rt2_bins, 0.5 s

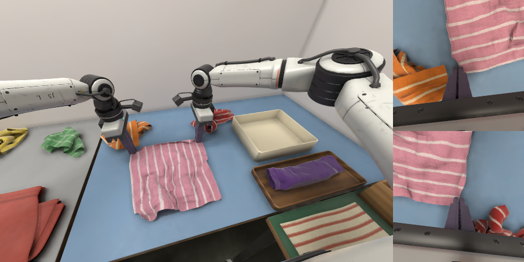R 555 -139 16, 0 6 -100, 100 -2 0, 2. L 559 124 15, 0 -5 -100, -100 2 0, 2. Base. Head -15 42. Camera 151 -22 438, 72 -19 -67, -26 -97 0

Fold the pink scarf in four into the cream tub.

0 133 128 127 128 128 128 207 128 128 128 128 128 128 212 128 128 128 128 128
